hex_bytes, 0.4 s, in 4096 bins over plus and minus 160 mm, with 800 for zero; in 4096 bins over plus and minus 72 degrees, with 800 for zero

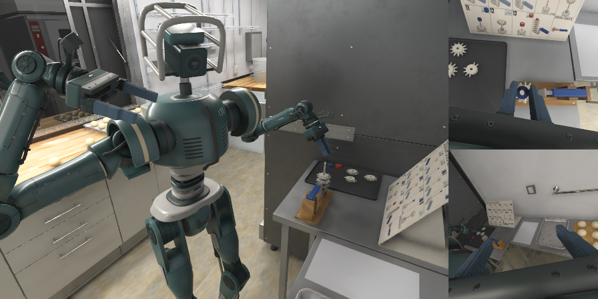R -171 124 510, 93 37 -5, -9 8 -99, 110. L 407 477 988, 41 82 -41, -71 0 -71, 21. Base. Camera 677, -2 41 91, 100 5 0

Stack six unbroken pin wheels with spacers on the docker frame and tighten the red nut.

8008008008008008000008198CD8827D37FE84AFFF800800800
